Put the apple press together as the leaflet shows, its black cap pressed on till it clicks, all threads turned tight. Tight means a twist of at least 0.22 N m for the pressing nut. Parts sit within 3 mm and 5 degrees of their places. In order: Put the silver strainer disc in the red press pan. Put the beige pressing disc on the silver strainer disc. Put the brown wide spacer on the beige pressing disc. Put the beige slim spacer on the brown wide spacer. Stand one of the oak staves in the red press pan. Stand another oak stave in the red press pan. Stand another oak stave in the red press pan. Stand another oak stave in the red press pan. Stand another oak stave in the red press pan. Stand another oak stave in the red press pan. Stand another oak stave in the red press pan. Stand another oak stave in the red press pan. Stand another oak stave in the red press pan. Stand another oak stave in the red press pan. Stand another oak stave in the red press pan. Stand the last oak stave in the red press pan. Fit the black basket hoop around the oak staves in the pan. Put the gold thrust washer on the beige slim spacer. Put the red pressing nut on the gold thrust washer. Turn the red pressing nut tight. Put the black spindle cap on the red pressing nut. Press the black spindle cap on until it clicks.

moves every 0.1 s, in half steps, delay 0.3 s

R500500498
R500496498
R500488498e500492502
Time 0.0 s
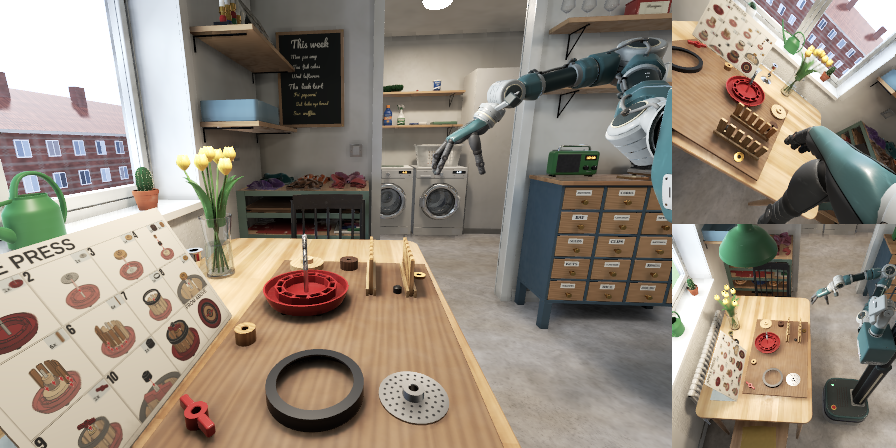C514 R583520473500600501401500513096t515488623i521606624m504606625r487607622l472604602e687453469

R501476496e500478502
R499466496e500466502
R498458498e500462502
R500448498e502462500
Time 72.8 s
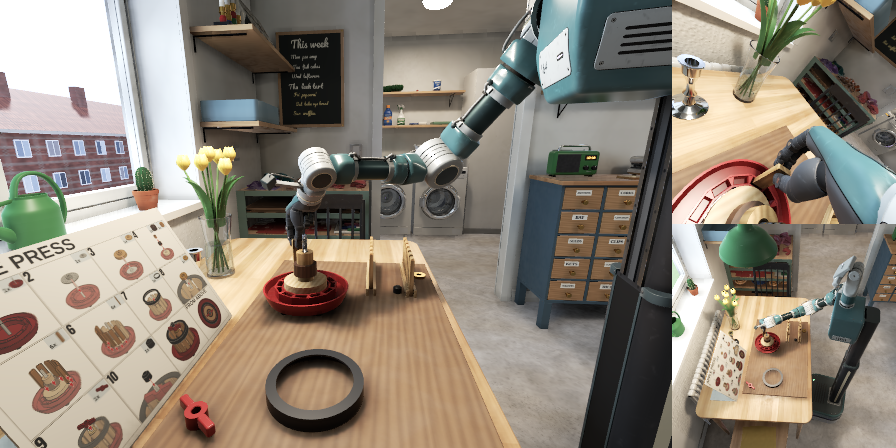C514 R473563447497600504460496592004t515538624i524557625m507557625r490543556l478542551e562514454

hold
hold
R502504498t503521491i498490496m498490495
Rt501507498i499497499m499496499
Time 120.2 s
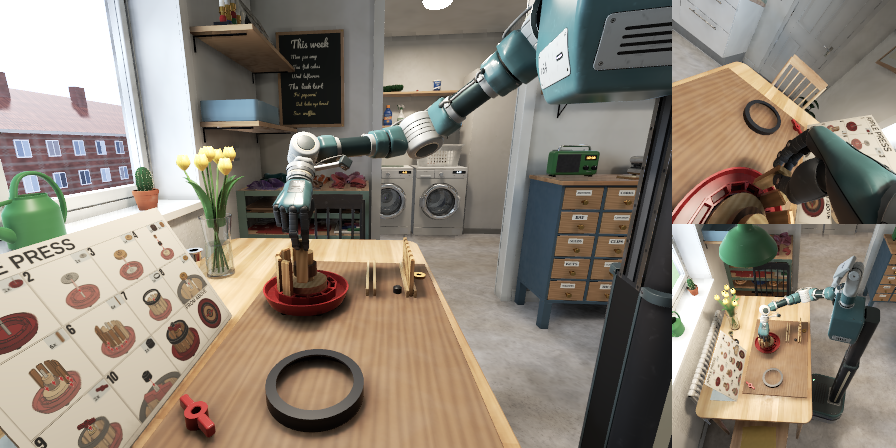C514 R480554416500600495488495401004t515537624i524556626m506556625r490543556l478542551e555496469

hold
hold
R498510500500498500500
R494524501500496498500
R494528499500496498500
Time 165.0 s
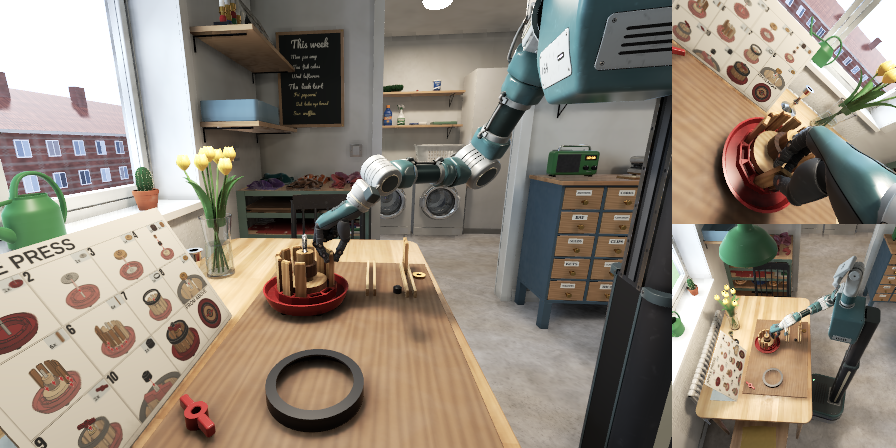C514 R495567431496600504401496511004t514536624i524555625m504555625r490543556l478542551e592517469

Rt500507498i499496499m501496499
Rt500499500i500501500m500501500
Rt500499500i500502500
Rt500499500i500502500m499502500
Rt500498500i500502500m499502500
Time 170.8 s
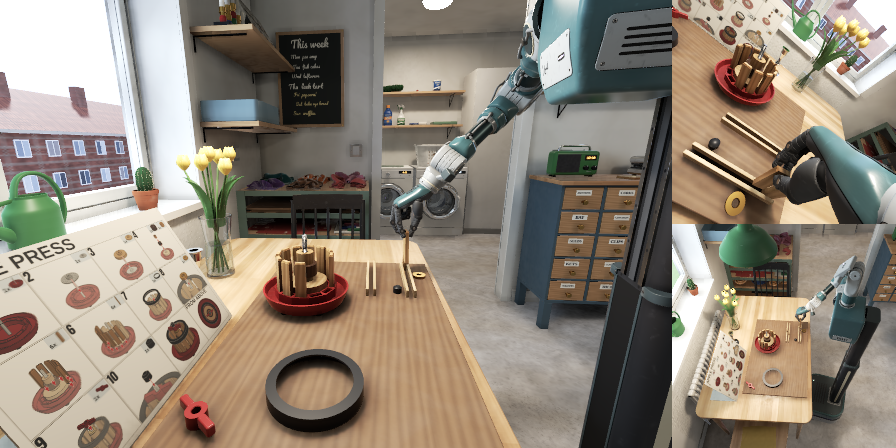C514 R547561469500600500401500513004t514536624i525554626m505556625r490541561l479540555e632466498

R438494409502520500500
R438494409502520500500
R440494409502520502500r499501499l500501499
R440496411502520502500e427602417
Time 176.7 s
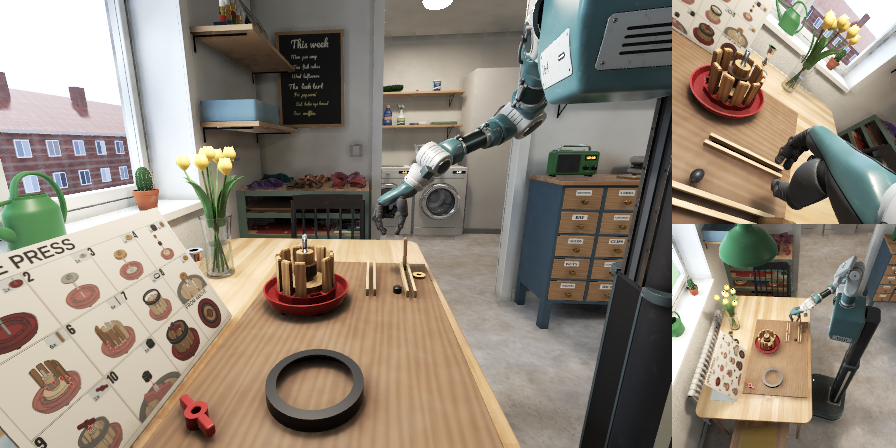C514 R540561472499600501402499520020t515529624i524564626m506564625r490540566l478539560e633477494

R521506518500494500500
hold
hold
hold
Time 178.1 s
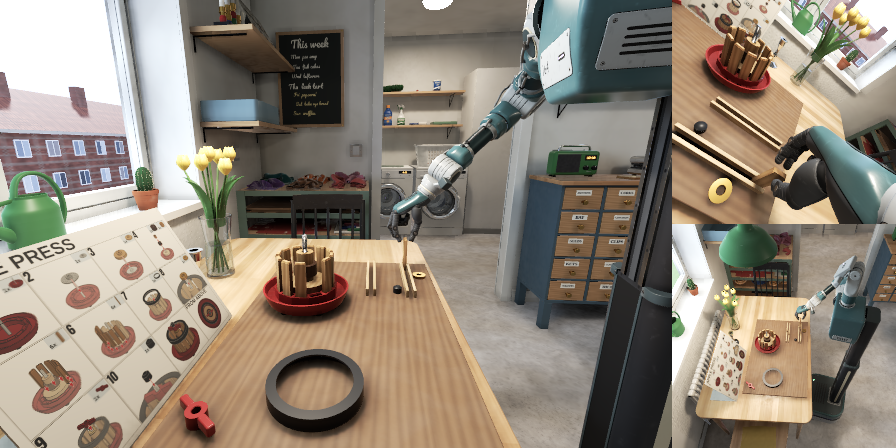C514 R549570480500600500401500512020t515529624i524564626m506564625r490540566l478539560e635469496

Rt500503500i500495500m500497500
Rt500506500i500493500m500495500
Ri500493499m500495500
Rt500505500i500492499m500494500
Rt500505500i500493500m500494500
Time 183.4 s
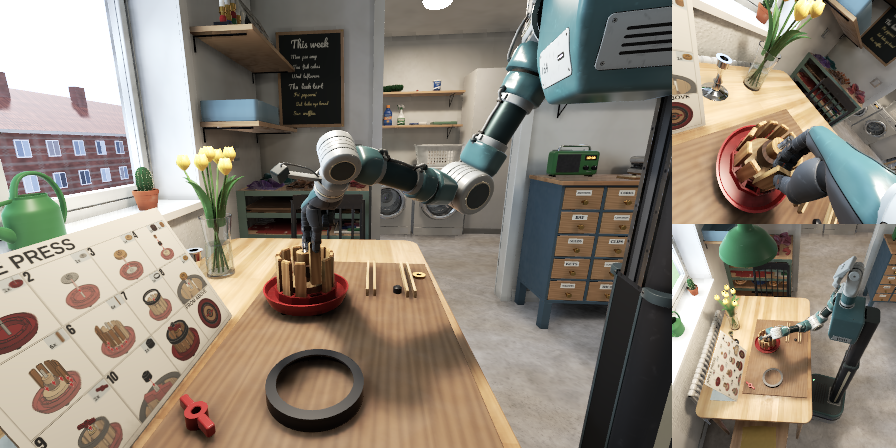C514 R486555418498600504465496594004t514536624i524555625m506556625r490543556l478542551e569526428

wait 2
R502516498502500502500
R502532498
R502536498
R500532498
R501534496
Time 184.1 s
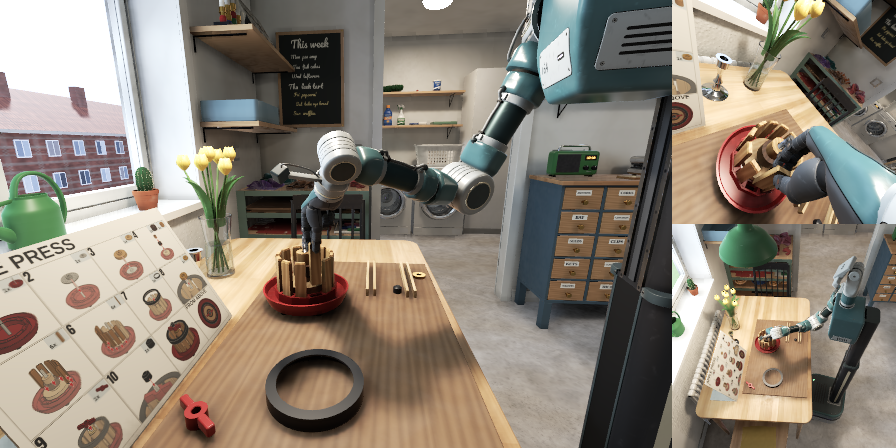C514 R486558418498600504465495593004t514536624i524555625m506556625r490543556l478542551e570526428

R501534496
R502522498
hold
hold
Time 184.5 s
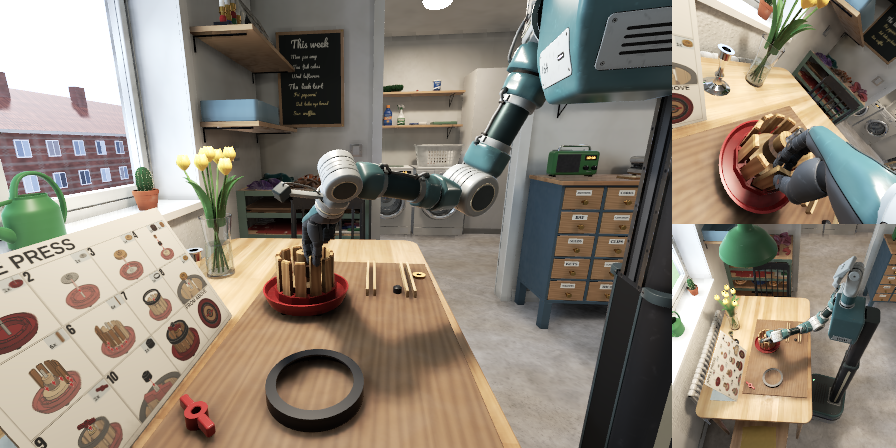C514 R486565418498600504465495593004t514536624i524555625m506556625r490543556l478542551e572527427

R502502498502502500500t502514495i498492497m500494497
Rt499500500i500499500m500499500
R502502498500500500500t500499500i500501500m500501500
Rt500499500i500502500m500502500
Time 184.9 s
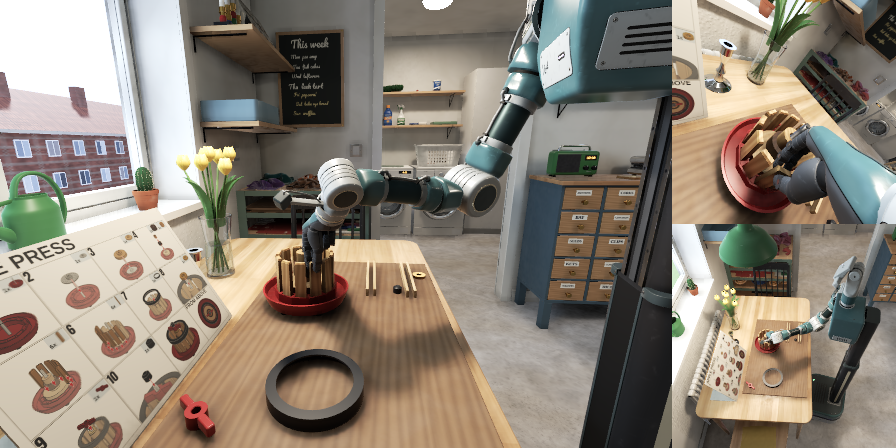C514 R486567418497600504465495593004t514536624i524555625m506556625r490543556l478542551e572527427

Rt501499500i500503500m500503500
Rt500498500i500503500m500503500
Rt501495500i500507500m500505500r500498504l500499503
Rt501497500i500505500
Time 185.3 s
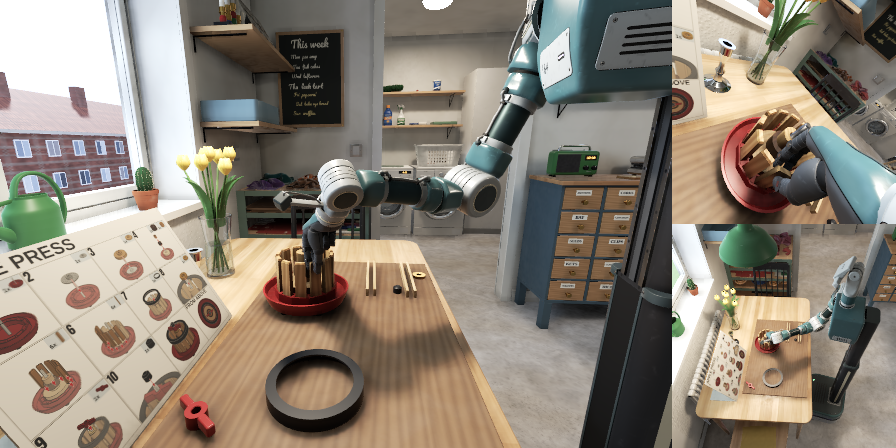C514 R486567418497600505465495594008t514534625i524556626m506558625r490543556l478542551e572527427

Rr500498507l501498506
Rr500500504l500499503
R500482498t500496500i500505500m500504500r500500504l500500503
R500452498r500500502l500500502
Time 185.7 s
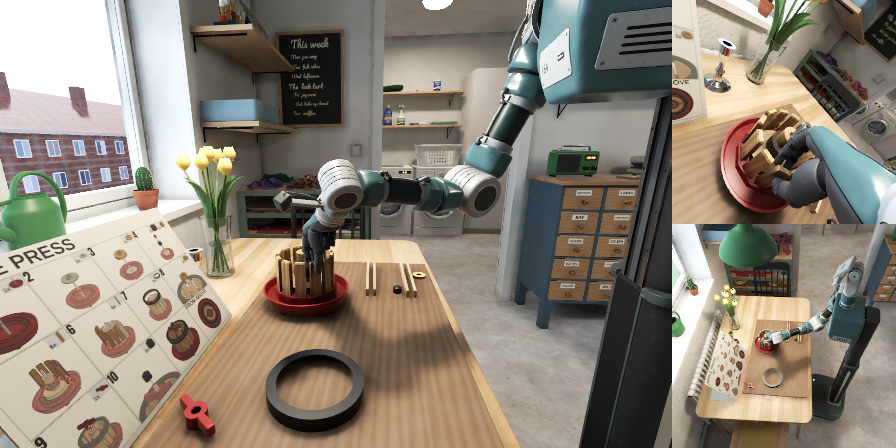C514 R486567418497600505465495594018t515530625i524563626m506563625r490541559l478541553e572527427

R503432492t500496500r500500502e483492507
R507428483r500500502
R510444475502490500500l501500501
R511470469502476502500r500499501
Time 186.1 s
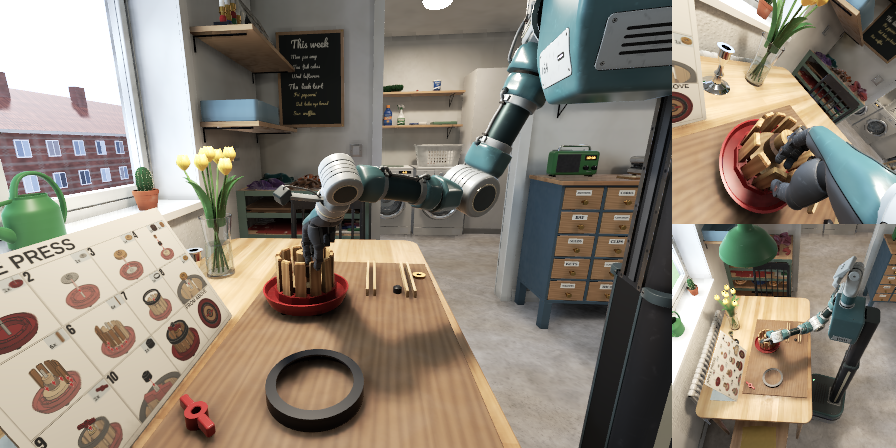C514 R486563419497600505465495594024t515528625i524566626m506566625r490541563l478540557e572527427

R513494468503466505500r500499501
R516508464503462505500l500499501
R517514458503462505500
R517520456501462504500
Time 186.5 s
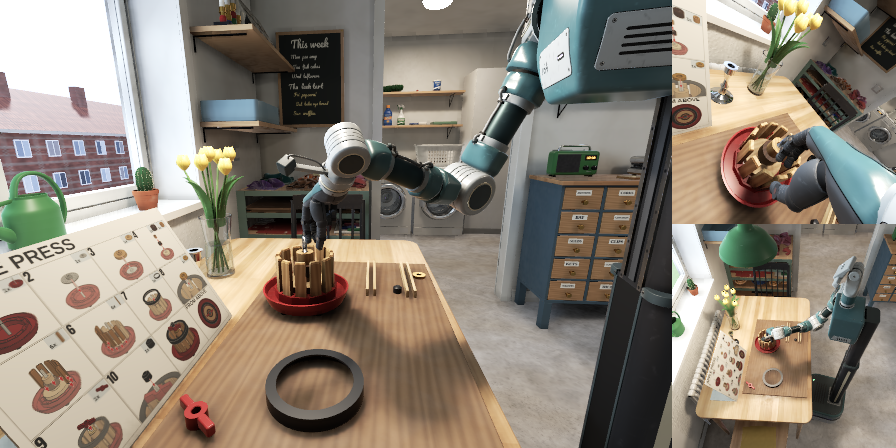C514 R488551413495600505455493589027t515526624i524568626m506567625r490541565l479540559e572527429

R518522454501462506500
R518522454503464507500e522502526
R518524454503464505500
R516524454501462504500
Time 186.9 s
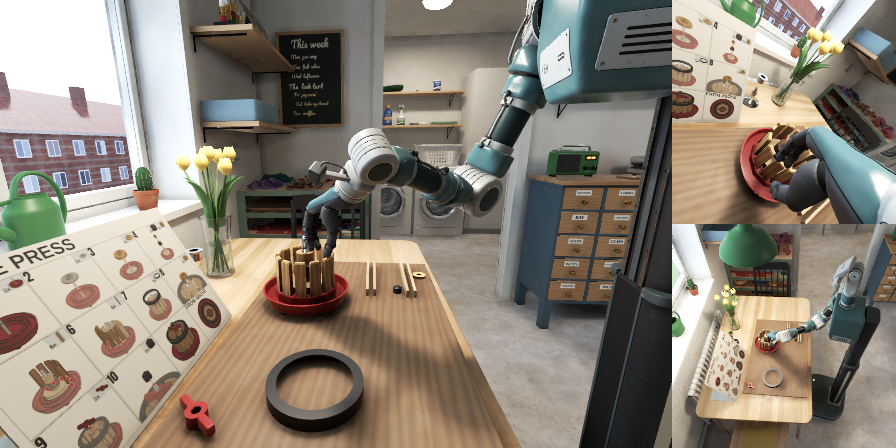C514 R491555405490599505432490572027t515526624i524568626m506567625r490540566l478539559e579529433

R518524454501462504500
R518522454501464506500
R518522454501462506500
R518522454503462505500
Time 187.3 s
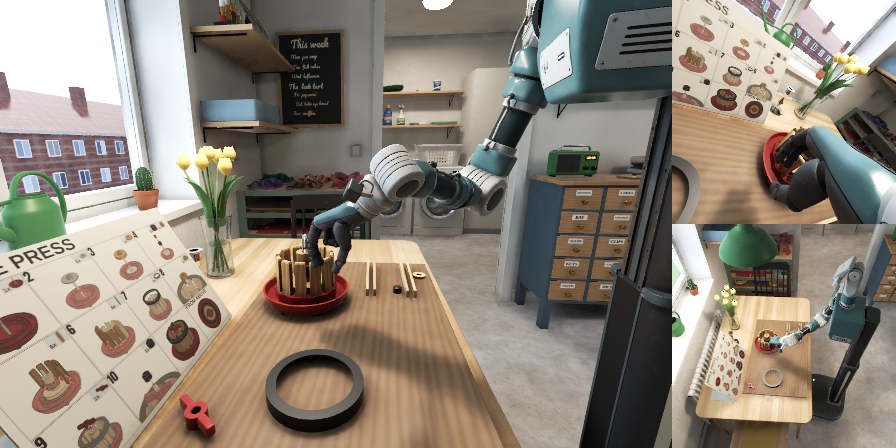C514 R494560395486599503415486551027t515526624i524568626m506567625r490540566l478539559e583529438

R518522454503464505500e502494523
R518522454501464504500
R518524454501462504500
R516522454501462506500
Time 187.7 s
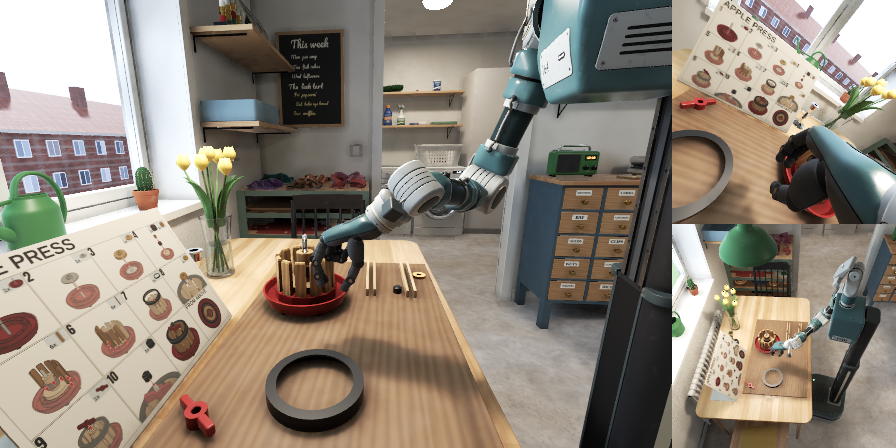C514 R498565386481598501405482525027t515526624i524568626m506567625r490540566l478539559e585528443

R517522456501462506500
R518524454503462505500
R518524454503464505500e484490513
R516522454501464504500
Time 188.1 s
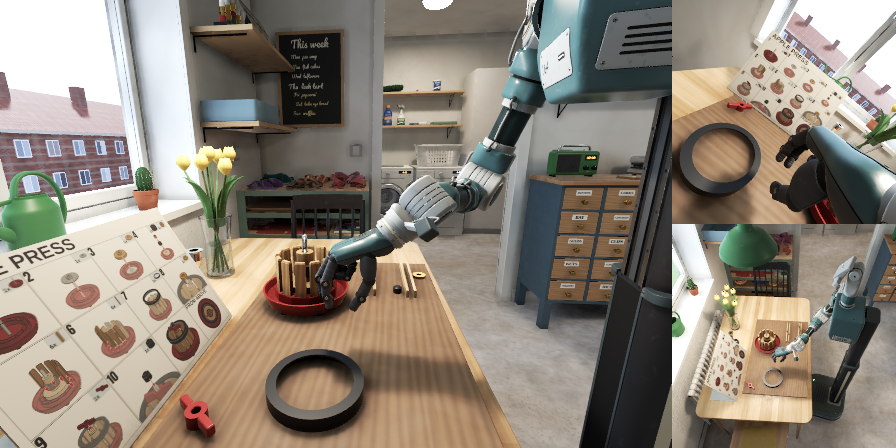C514 R501570376478598496402478497027t515526624i524568626m506567625r490540566l478539559e585527446

R514526462501468504500
R511532473501476504500
R507528483500486502500
R503516492
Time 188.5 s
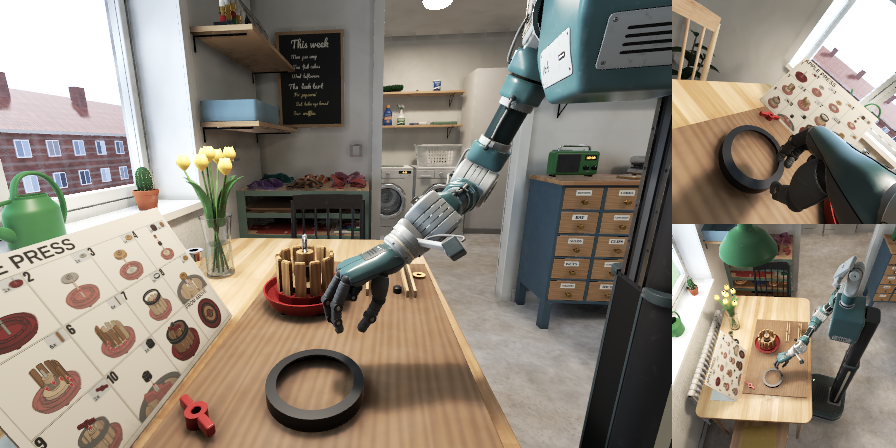C514 R504575366477597492408475471027t515526624i524568626m506567625r490540566l478539559e581525448

hold
hold
hold
R501500496
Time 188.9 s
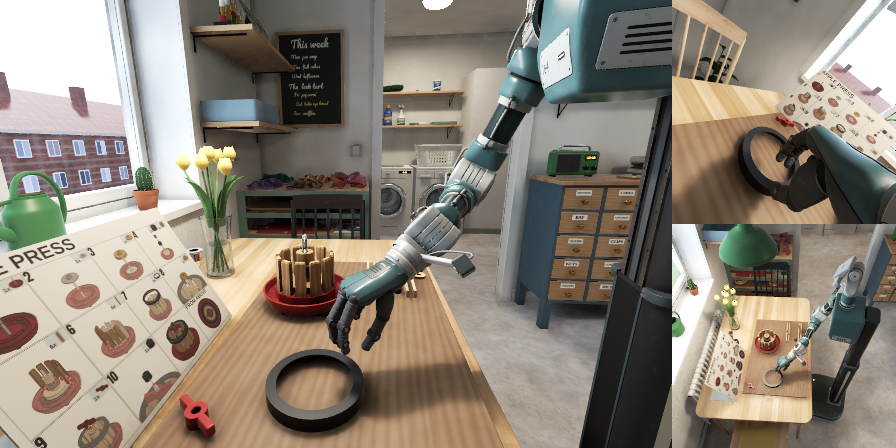C514 R505580364476597490411474463027t515526624i524568626m506567625r490540566l478539559e581525448

hold
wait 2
R500524498
R499548496
R499554496
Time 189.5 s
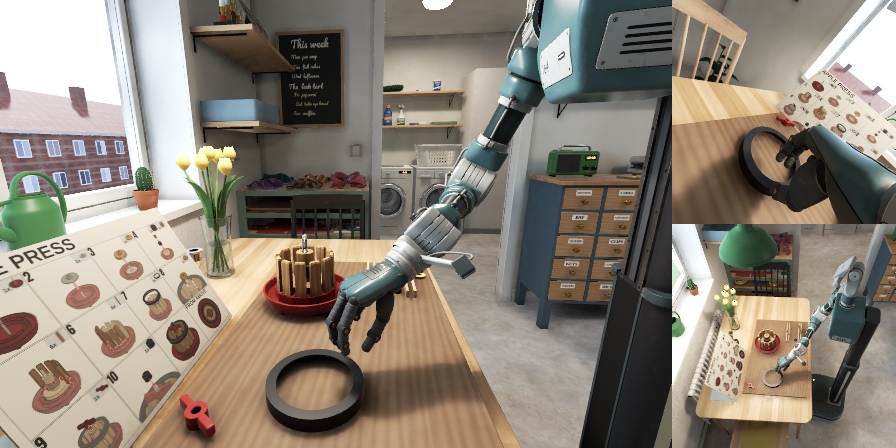C514 R505580364476597490411474463027t515526624i524568626m506567625r490540566l478539559e581525448

R498546498e500506486
R502528498e499502494
R500508498e500502498
hold
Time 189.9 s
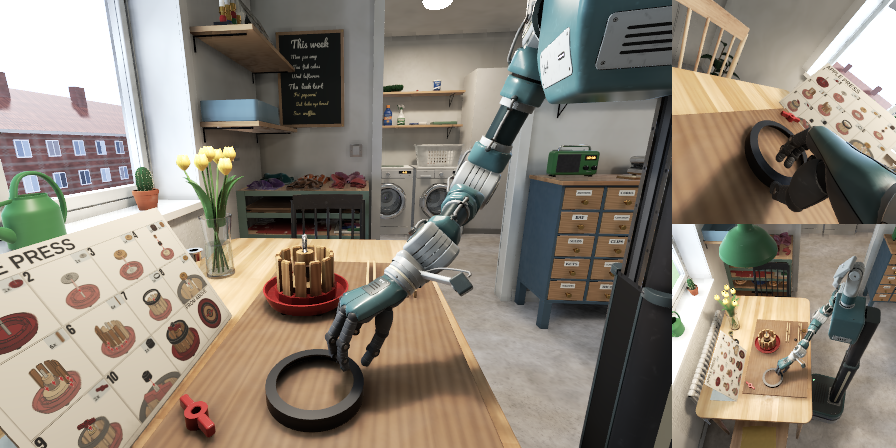C514 R505587363476597490411474463027t515526624i524568626m506567625r490540566l478539559e582527445

Rt500502500i500496500m500497500
Rt500504500i500494500m500495500
Ri500494500
Rt500504501i500493500m501495500
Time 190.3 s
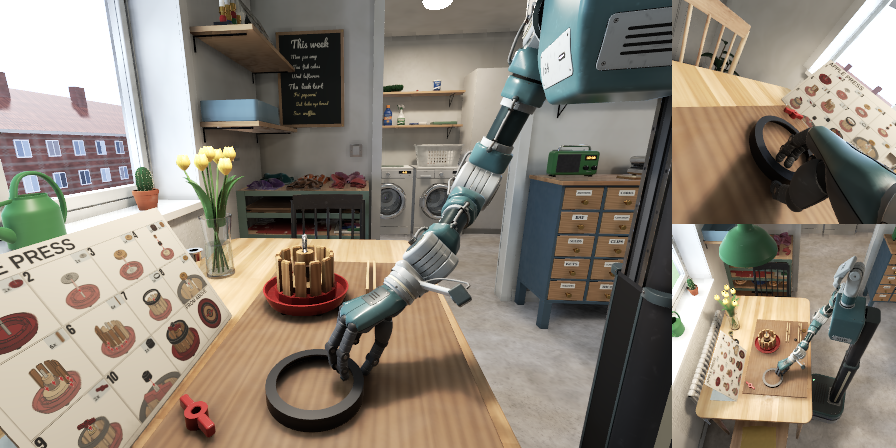C514 R505591363476597490411474463026t515527624i524568626m506567625r490540566l478539559e582527444

Rt500503501i500493500m501495500
R502502498t500504500i500493500m500495500
Rt500500499i499498499m500494499
Rt500506498i499496498m500498499
